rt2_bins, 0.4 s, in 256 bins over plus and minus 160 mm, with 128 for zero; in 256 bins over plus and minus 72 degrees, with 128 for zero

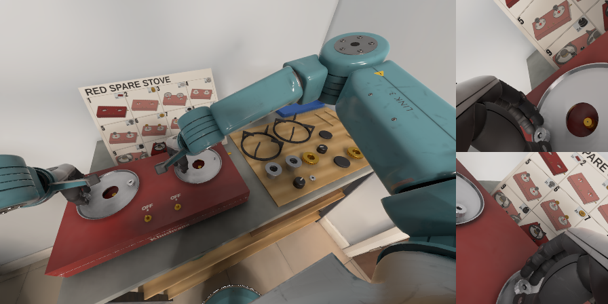R 504 -12 917, 3 10 -99, 97 25 5, 21, tips 14 29 125, 23 65 125, 6 65 125. L 501 238 917, 3 10 -99, -97 -25 -6, 21, tips 16 -29 124, 24 -64 125, 6 -65 126. Base. Head -23 46. Camera 179 -31 1276, 64 -27 -72, -39 -92 0

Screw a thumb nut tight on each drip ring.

0 129 128 125 124 128 128 228 128 130 127 128 121 128 128 122 128 129 127 125 123 128 128 223 128 128 128 128 134 128 128 135 128 128 128 128 128 128
